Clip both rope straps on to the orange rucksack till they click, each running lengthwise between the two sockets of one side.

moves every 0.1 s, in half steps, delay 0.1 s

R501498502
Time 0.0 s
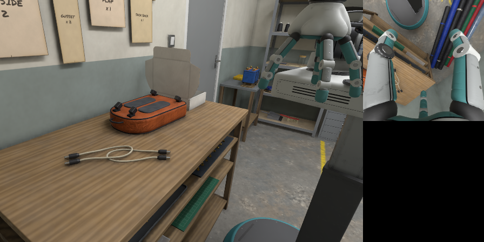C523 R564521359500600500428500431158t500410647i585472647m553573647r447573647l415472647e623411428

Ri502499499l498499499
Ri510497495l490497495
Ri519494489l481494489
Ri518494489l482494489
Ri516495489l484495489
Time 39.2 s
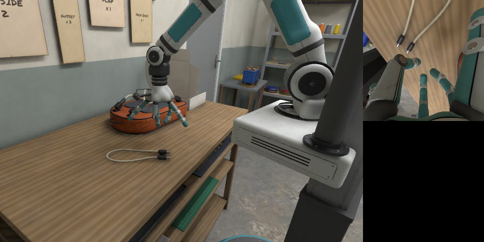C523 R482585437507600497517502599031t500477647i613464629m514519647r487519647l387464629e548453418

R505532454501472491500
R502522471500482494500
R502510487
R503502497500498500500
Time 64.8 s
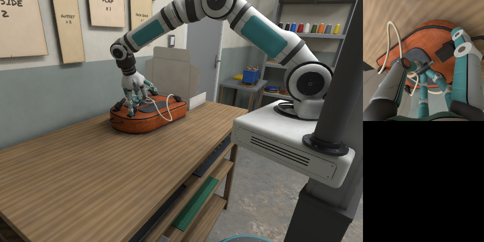C523 R453577485521593531418500557013t500485646i589471645m507512645r492512645l411471645e527476432

R495506487
R497504491
R498504494t499526481m499480489r504478487
R499502496
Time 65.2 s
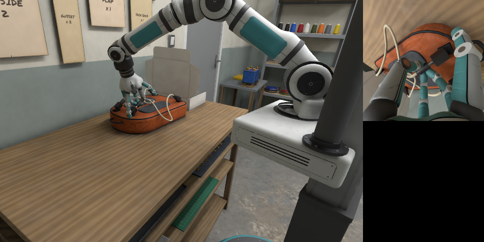C523 R451578483521593531418500557013t500485646i589471645m507512645r492512645l411471645e526477432

hold
R501500497
hold
R501500497500500500500
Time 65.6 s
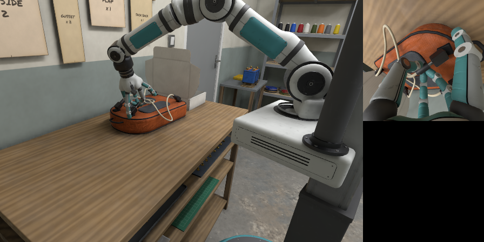C523 R451578483521593531418500557013t500485646i589471645m507511645r492512645l411471645e526478432

Rt499527481m500480490r503478487
R501502496
R498504494
R497506491
R496506489t499527481m501481490
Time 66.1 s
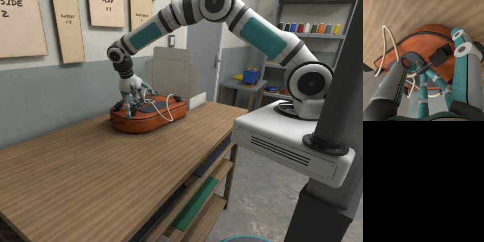C523 R451579482521593531418500557013t500485646i589471645m507511645r492512645l411471645e525478431

R493508488
R493510486
R493512486t499527481m503481491r503478487
R493510488
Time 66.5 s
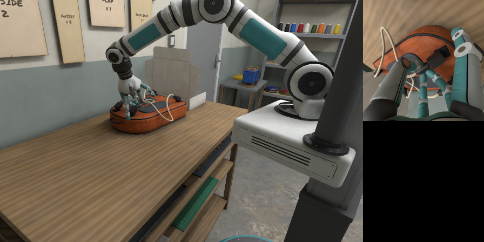C523 R450580481521593531418500557013t500484646i589471645m507511644r491511645l411471645e524479431

Rm489483487r514483486
hold
hold
R497506492
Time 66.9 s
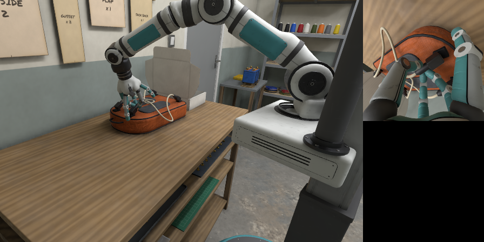C523 R450580480522593531417500556012t500485646i589471645m504512644r492512645l411471645e524480431

R501502497
R503498501
R506496504
R506494504
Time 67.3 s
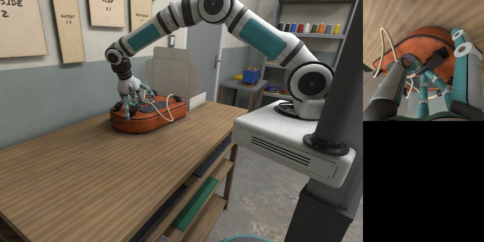C523 R450580480521593531417500556012t500485646i589471645m505512644r492512645l411471645e525479431

hold
Rt500526482r511482487
hold
hold
R503496501
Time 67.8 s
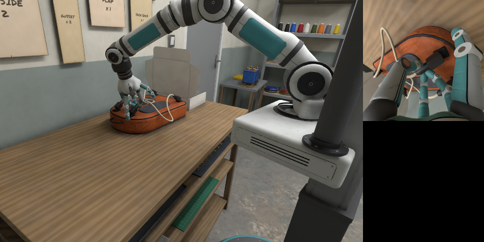C523 R450580481521593530418500557012t500485646i589471645m505512644r493512645l411471645e525479431

R502498499t500520488m492487491r508486491
Rt500507496m497495497r503495497
Rt500499500m501500500r500501500
hold
Rm500501500r500501500
Rt500500499m500501499r499500499
Rt500498500i503499499m502503500r498502500l497499499
Rt500495499i510497495m505505500r496504500l490497495
Rt500494500i515495491m507505502r496504501l487496493
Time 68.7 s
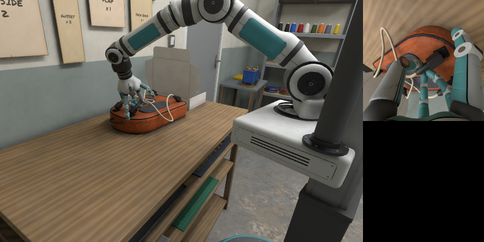C523 R450580481521593531418500557019t500481646i590471645m507515645r491515645l410471644e525479431

Rt500497500i517495489m505503502l487496492
Ri512496491r498502501l488496492
R501490497i509497492l490497492
R500476494i505498495l492497493
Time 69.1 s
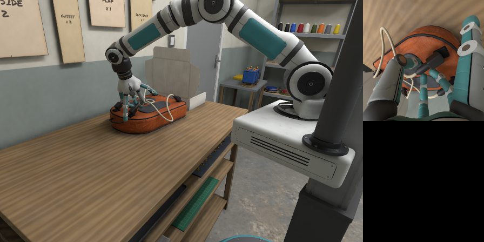C523 R450580481521593531418500557029t500477646i607465634m513519647r488518646l394466635e525479431

R495452487501498502500i504499496r499500500l494498495
R496428482501498504500t500498500m501501500r498502500
R506402476503498508500t500495500m503504500r496504500
R522388473503498509500t500491500m505507500r495507500
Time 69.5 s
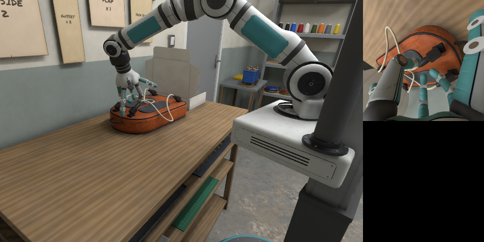C523 R449568478519593532417498556031t500476646i612464629m513519647r486519646l387463629e530471428

R546388473503498508500t500490500m507509500r493509500
R565402479501500504500t500489500m507510500r493510500
R561428486501500502500t500489500m508510500r493510500
R544456493501502502500t500491500m506508500r495507500
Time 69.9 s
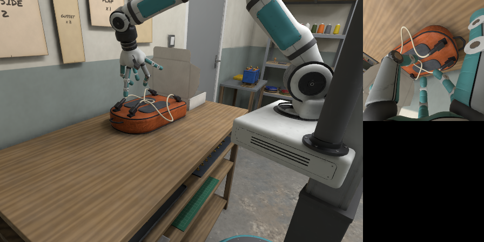C523 R458546473513593534417492555055t500464646i612464629m521529647r479529646l387463629e545456422

R522480496t500495500
R508492499r498502500
hold
hold
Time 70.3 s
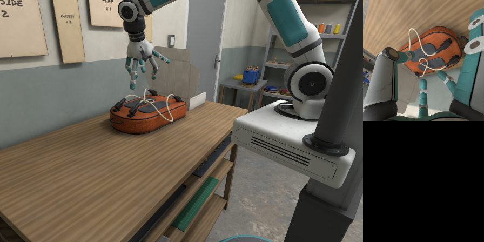C523 R462542472513593534417492555070t500457646i612464629m525535647r475534646l387463629e547454422

hold
hold
hold
hold
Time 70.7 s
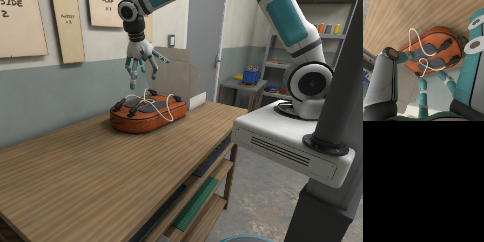C523 R462542472513593534417492555070t500457646i612464629m525535647r475535647l387463629e547454422

hold
hold
hold
hold
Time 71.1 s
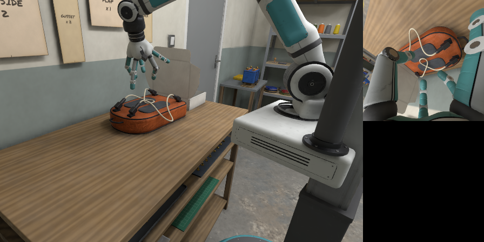C523 R462542472513593534417492555070t500457646i612464629m525535647r475535647l387463629e547454422

done
